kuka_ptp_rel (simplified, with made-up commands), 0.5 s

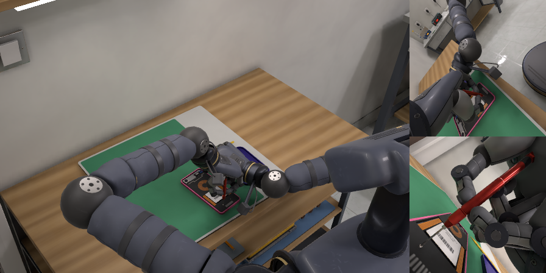R joints 69 24 -96 102 -25 -50 85, 608 68 836, 73 25 -64, 46 51 73, 0, tips 35 65 102, 21 42 64, 5 40 64, -10 38 59, -22 38 55. L joints 105 40 -110 108 112 -48 -31, 472 78 852, 4 11 -99, -3 99 10, 0, tips 18 -36 106, 19 -57 108, 6 -45 64, -10 -43 57, -22 -42 52. Torso joints 563. Base. Camera -283 470 1796, 69 -31 -66, -39 -92 2

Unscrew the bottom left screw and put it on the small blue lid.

R: PTP_REL {A1 0.06, A2 0.00, A3 0.00, A4 0.04, A5 0.08, A6 -0.03, A7 -0.04}
L: PTP_REL {A1 0.39, A2 -0.01, A3 -0.37, A4 0.31, A5 -0.59, A6 0.52, A7 1.60}
